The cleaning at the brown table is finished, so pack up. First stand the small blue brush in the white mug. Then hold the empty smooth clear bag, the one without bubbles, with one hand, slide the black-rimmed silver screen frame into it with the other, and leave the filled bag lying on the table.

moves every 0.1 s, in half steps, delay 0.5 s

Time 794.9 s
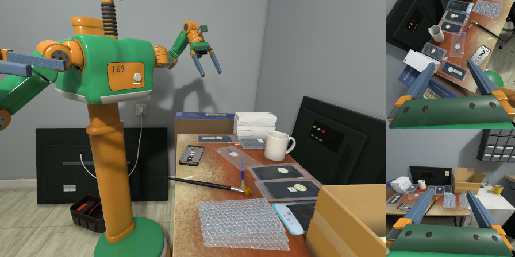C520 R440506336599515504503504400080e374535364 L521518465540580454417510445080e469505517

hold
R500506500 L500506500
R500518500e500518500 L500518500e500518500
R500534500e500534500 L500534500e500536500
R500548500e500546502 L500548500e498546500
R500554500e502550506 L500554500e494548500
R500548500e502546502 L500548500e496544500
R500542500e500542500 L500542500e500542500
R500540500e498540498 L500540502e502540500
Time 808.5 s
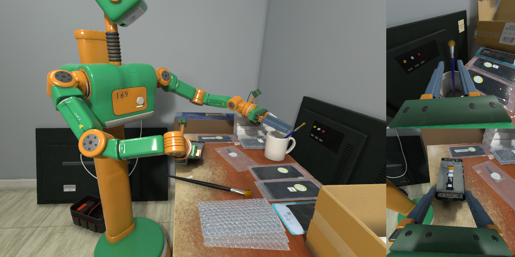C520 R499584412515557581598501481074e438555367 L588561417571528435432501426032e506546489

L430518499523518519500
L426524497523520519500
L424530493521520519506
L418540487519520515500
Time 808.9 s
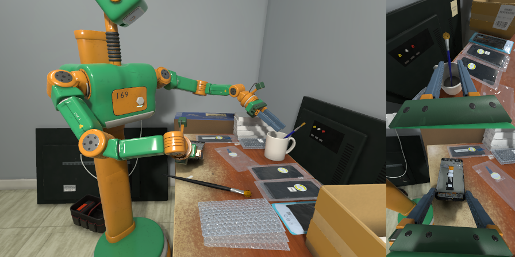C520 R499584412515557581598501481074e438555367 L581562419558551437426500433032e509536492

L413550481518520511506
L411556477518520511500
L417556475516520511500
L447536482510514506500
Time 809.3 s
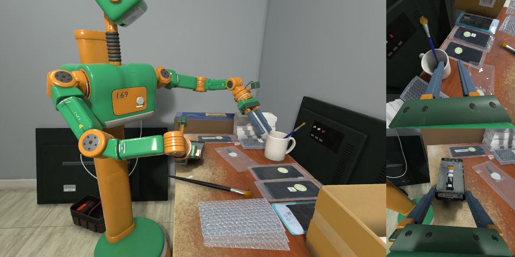C520 R499584412515557581598501481074e438555367 L567566419542568440418501443034e509532494

L476514491
hold
hold
L492530494500510500500
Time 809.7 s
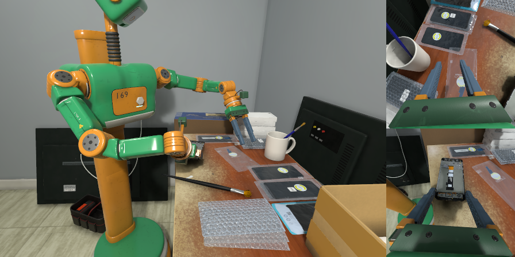C520 R499584412515557580598501481074e438555367 L550577416528579445411501455044e508532494

R496498500498502500500 L488560490500520500500
R492492496492512504500 L490562494500516500500
R486484489488524508500 L492544498500510500500
R480480487484530509500e467516485 L488522500500516500500
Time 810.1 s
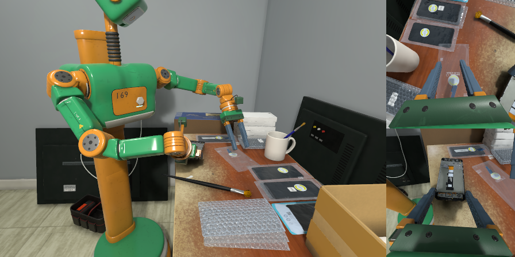C520 R499584412515557580598501481074e438555367 L546580414524581447409500459044e509534493

R478480487484530509500 L480508501500530500500
R482480487484530511500 L478508501502538500500
R484480487484530511500 L478508501502540500500
R482480487484532509500 L478508503502540500500
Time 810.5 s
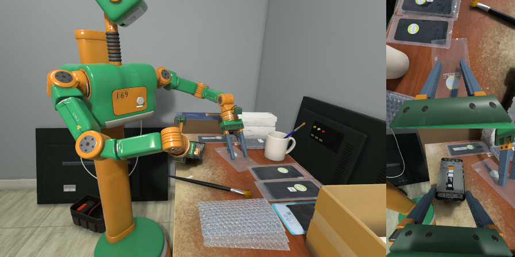C520 R498583411519561577597501475074e437556366 L544591413519581444405500468044e508538491

R480478487484532509500 L476508503502540500500
R480478487484530511500 L476508503504540498500
R482478487484530511500 L478508503504540498500
R482478487484532509500 L480508505502540500500
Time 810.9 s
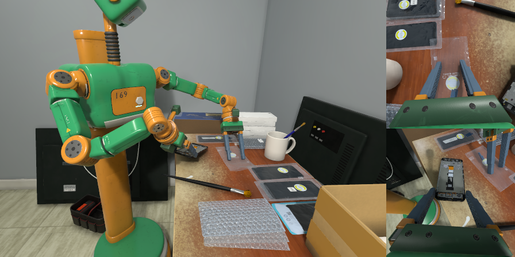C520 R495579409531572562588503453074e430558362 L541591413507580441401500488044e508539491

R481478485484532509500e523466487 L482508505502540500500
R481478485484532509500e527454485 L482508505502540500500
R481476485484532511500e531450487 L484508505502540498500
R478476487484532511500e534448495 L484508507502540498500
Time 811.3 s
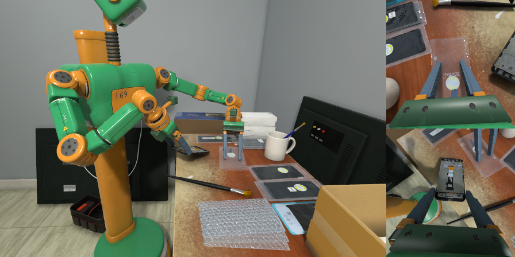C520 R491574406539581544575501433074e430556360 L537591413490580441401500516044e509541488

R478476487484532509500e534446499 L484508507502540498500
R478476487484532509500e532444501 L486508507502542498500
R478476487484532509500e532444507 L486508507502542498500
R482482489484530509500e530448511 L486508509504540498500
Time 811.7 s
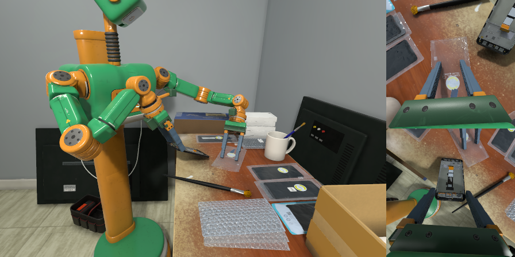C520 R487570403542587524557495418074e434549357 L534591414474580446410500543044e512543482

R490490494486526507500e526452513 L486508509502540498500
R508506504492516506500e518464511 L488508510502540498500
R522518511498506502500e508478504 L490508510502538498500
R518516509e502492502 L494508506502524498500
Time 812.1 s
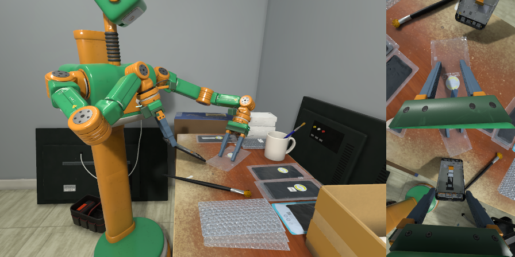C520 R483565399539592503537488408074e441538357 L532591415460580455426501567044e514543473

Re498498498 L496508504
hold
hold
R508506508
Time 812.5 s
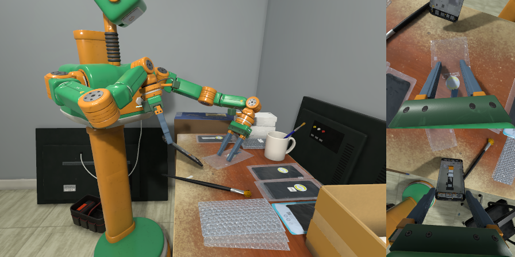C520 R482565399533594489523481405074e447528360 L530591416449580469447500585044e516540463

R516510513500498498500e506496506
R519512517500496498500e508490508
R519512517502494498500e506488506
R516508513e504490504
